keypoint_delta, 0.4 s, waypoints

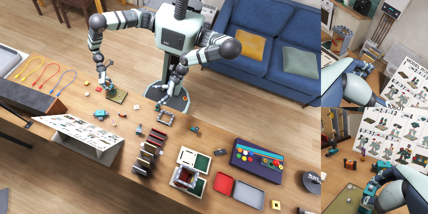R -270 1053 667, 57 79 -23, -39 2 -92, 17, tips 13 23 104, 19 53 105, 5 53 105, -8 36 47. L 28 846 493, -93 29 -21, -28 -22 93, 81, tips 13 10 103, 18 -89 104, 3 -89 105, -11 -90 102. Base. Camera 1154, 5 89 45, 100 -6 0

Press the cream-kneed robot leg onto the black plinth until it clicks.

R503510498495500486506500514t501517495i499493498m500491496r500500500 L500500500 B500500500
